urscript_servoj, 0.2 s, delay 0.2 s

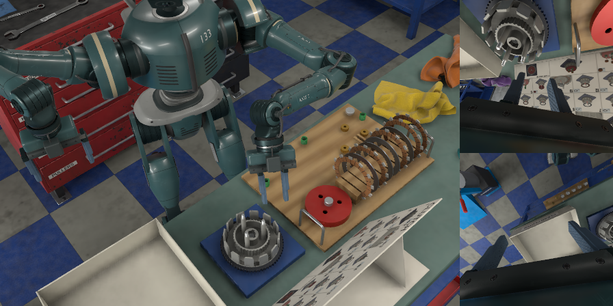R joints -7 118 26 105 -58 99 -155, 360 -389 1187, 0 0 -100, 0 100 0, 110. L joints 84 26 -76 99 59 -82 53, 559 46 1048, 52 -15 -84, 29 96 0, 41. Torso joints 416. Base. Camera 1205 -300 2032, -63 23 -74, 41 91 -6
servoj([-0.1196, 2.0534, 0.4519, 1.8269, -1.0201, 1.7213, -2.7019]) # right
rq_move(0) # right
servoj([1.4587, 0.4623, -1.3323, 1.7208, 1.0309, -1.4264, 0.9335]) # left
rq_move(160) # left
set_torso([0.416])
set_base([0.000, 0.000, 0.0000])

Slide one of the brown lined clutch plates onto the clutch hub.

servoj([1.4056, 0.5004, -1.3565, 1.7824, 0.9270, -1.3795, 1.0043]) # left
rq_move(208) # left
set_base([0.000, 0.000, -0.0001])
